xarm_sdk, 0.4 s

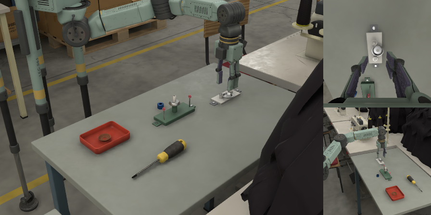R 850 7 73, -1 0 -100, 92 -40 0, 49. Base. Camera 1233 -1251 725, -39 77 -50, 90 44 -2
arm.set_servo_cartesian([849.6, 6.9, 72.7, -179.7, 0.3, 66.5])
arm.set_gripper_position(345)
base.move(0.0, 0.0, 0.0)

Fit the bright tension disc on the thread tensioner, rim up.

arm.set_servo_cartesian([855.6, 16.7, 52.9, -179.8, 0.0, 68.4])
base.move(-0.1, 0.2, 0.0)
